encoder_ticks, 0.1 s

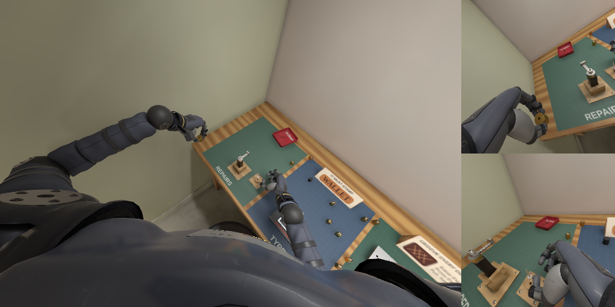R joints -24 10 -18 108 -4 -23 70, 408 -85 56, 36 67 -64, 88 -47 0, 11, tips 18 28 106, 17 66 108, 6 43 74, -10 40 66, -21 39 60. L joints 25 58 -41 119 47 -59 21, 477 226 194, 0 0 -100, -88 47 0, 16, tips 16 -29 124, 24 -59 126, 6 -61 126, -10 -43 56, -22 -41 51. Torso joints 858. Base. Head 12 60. Camera 116 14 733, 49 10 -86, 21 -98 0
1773,2166,1848,3277,1999,1788,2845,11,18,28,106,17,66,108,6,43,74,-10,40,66,-21,39,60,2336,2711,1579,3403,2581,1378,2287,16,16,-29,124,24,-59,126,6,-61,126,-10,-43,56,-22,-41,51,858,0,0,2048,2183,2727

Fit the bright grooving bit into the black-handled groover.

1787,2145,1844,3248,1988,1797,2840,11,18,29,107,17,65,108,6,43,74,-10,40,66,-21,39,60,2336,2711,1579,3403,2582,1378,2286,2,17,-45,119,23,-52,123,6,-52,123,-10,-43,56,-21,-41,52,858,0,0,2048,2183,2727
